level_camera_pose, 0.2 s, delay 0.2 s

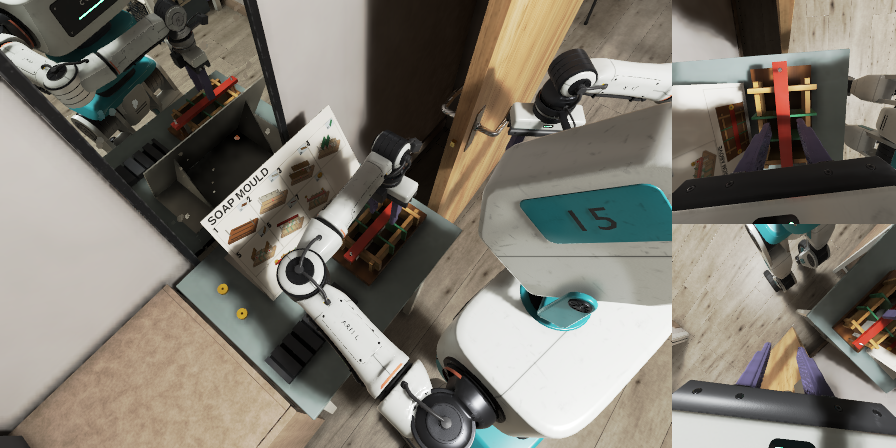R 378 771 543, 0 100 0, -99 0 11, 48. L 73 895 490, 0 100 0, 81 0 -59, 48. Base. Camera 1856, -5 89 46, 100 5 0
R595693386500600500401500511048 L518724372500600500581500441048 B500500500

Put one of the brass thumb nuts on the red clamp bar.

R594693386 L499720355500600495600500504048
